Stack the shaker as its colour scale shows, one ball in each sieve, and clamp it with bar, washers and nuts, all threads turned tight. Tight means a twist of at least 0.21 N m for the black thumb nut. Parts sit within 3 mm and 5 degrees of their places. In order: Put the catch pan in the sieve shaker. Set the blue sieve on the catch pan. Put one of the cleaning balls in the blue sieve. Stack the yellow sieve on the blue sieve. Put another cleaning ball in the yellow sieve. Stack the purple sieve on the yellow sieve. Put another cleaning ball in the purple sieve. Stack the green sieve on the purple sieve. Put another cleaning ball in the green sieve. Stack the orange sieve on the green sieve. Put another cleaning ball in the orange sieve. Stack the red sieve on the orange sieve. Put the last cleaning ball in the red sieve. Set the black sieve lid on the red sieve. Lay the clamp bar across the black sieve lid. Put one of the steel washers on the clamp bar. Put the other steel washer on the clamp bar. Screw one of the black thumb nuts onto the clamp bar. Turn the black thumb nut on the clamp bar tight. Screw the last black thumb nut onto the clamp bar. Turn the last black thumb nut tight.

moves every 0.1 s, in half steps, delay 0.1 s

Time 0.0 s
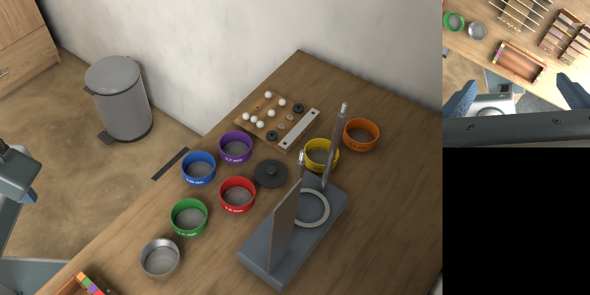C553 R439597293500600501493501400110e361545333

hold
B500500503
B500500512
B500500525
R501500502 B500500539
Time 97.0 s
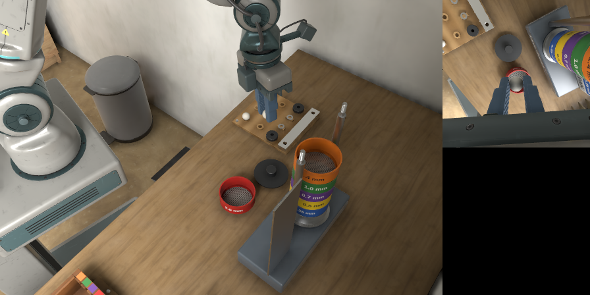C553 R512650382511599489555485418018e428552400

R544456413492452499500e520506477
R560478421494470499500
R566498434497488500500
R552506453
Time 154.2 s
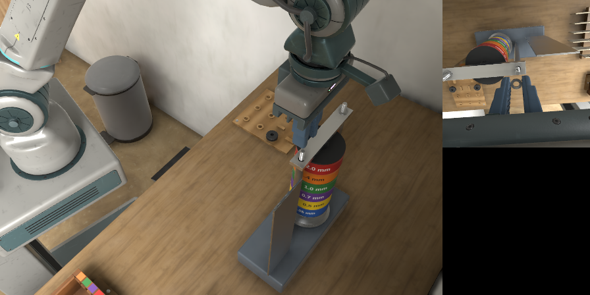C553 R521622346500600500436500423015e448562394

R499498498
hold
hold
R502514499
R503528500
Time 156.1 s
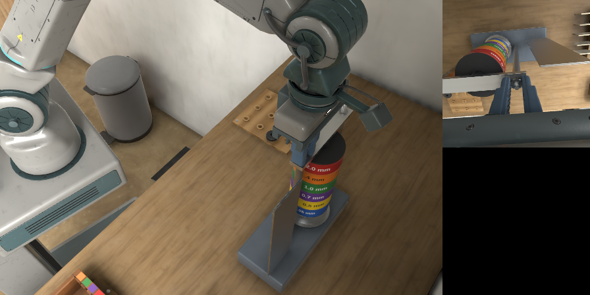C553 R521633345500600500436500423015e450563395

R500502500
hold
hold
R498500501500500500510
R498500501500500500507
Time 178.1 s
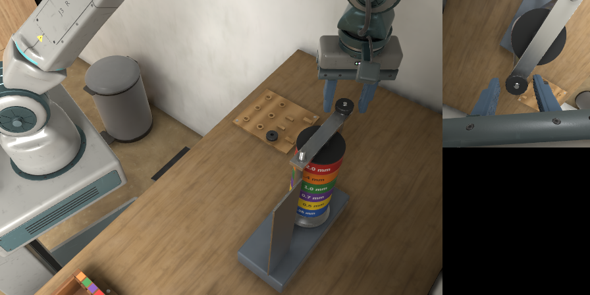C553 R541632370500600499401500487046e460573402

R500498500500394500500
R500500500500394500500
R500500500500394500500
R502500499501394502500e495496484
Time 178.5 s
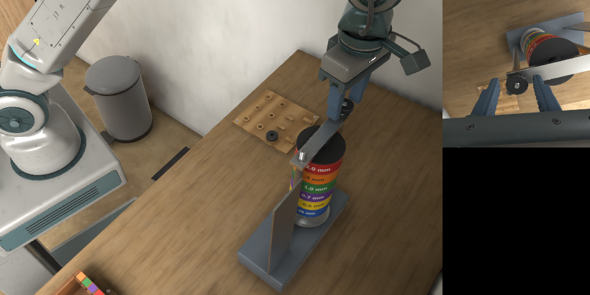C553 R541632370500600500438500422046e458571398

R500498500501394502500
R498500501500394500500
R499500498500394500500
R500500500500394500500
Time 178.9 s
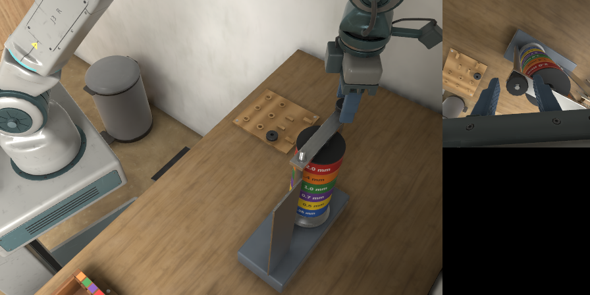C553 R541632370500600500510500401046e457569394

R502500499500394500500
R500498500500394500500
R498498501501394502500
R500500500501394502500
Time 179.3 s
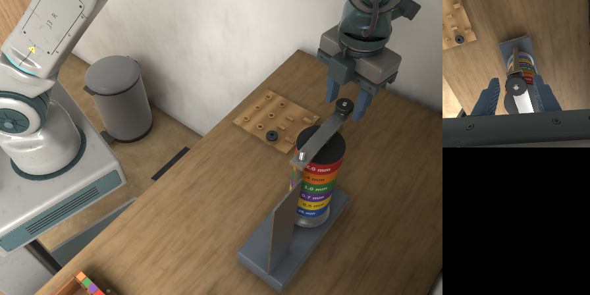C553 R541632370500600500577500436046e455568389

R502500499500394500500e497498487
R500500500500416500500
R498500501500456500500
hold
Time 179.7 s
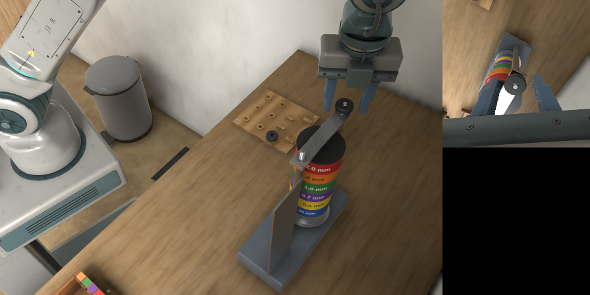C553 R541632370500600500600500496046e455568387

hold
R500500500500502500472
hold
hold
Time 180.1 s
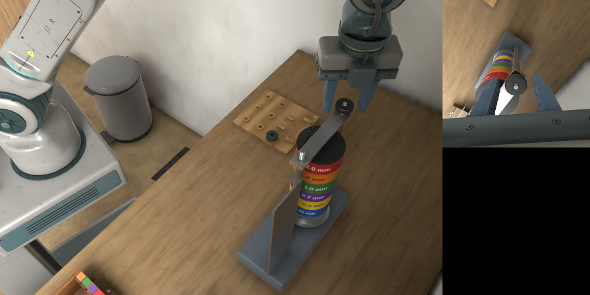C553 R541632370500600500600500498030e455568387

hold
R500500500500524500500
R500500500500564500500
R500500500499594498500
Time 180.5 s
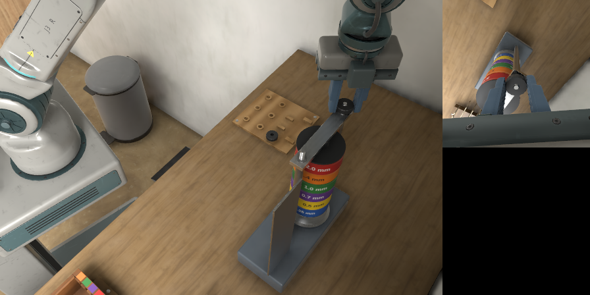C553 R541632370500600500599500485028e455568388

R500500500499604498500
R500500500500606500500
R500500500500606500500
R500500500499606498500
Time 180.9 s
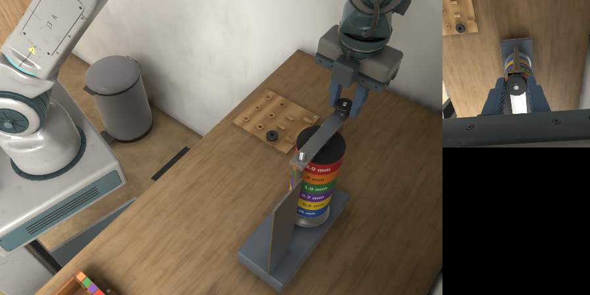C553 R541632370500600500562500422028e456569392

R500500500499606498500
R500500500500608500500
R500500500500608500500e508510527
R498500501497606500500
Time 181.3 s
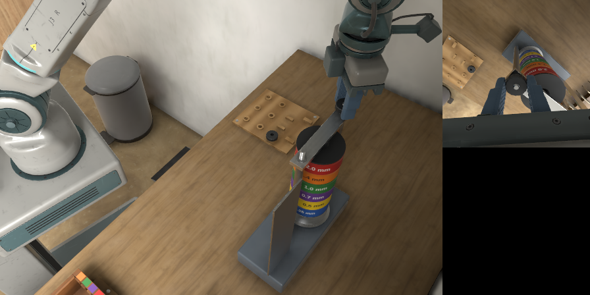C553 R541632369500600501490501401028e457570396

R500500503498606501500
R500500503500606500500
R500500503500606500500
R500500503498606501500
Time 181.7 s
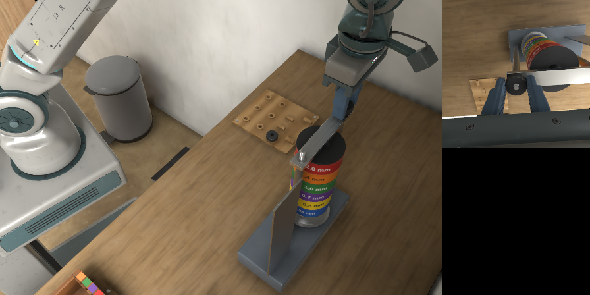C553 R541632369500600500423500436028e459572400

R500500503498606501500
R500500503500606500500
R500500503500606500500
R500500503500606500500e511518524
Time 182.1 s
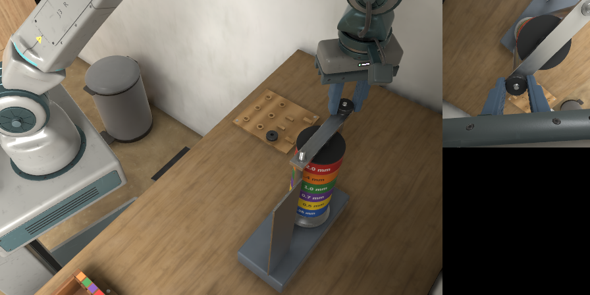C553 R541632369500600500400500508028e460574404

R500502503500606500500
R500502503498606501500
R501502502498606501500
R501502502500606500500
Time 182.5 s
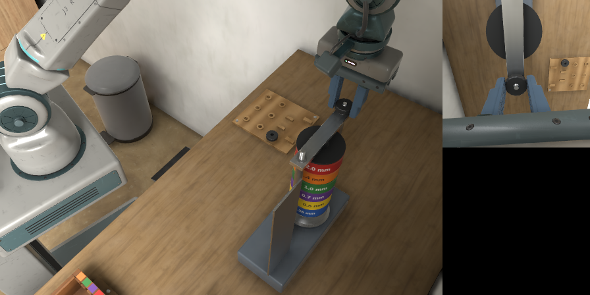C553 R541632369500600500434500575028e463578408

R501502502499606498500
R501502502499608498500
R501502502498608501500
R501502502498584501500
